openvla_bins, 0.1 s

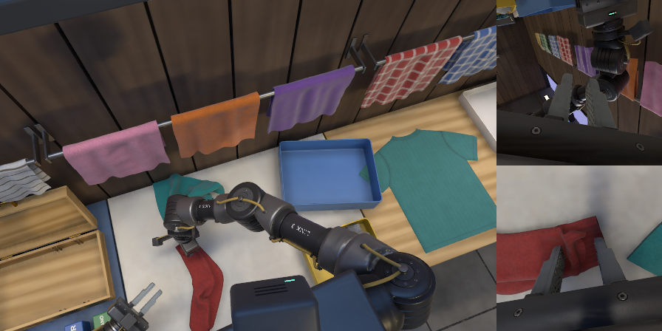R -208 279 1262, -6 52 85, -55 -73 41, 38. L -264 352 1041, 67 -68 31, -69 -72 -10, 19. Camera 1284, 0 -42 -91

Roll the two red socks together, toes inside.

128 128 129 128 128 128 88 128 128 128 128 128 128 43
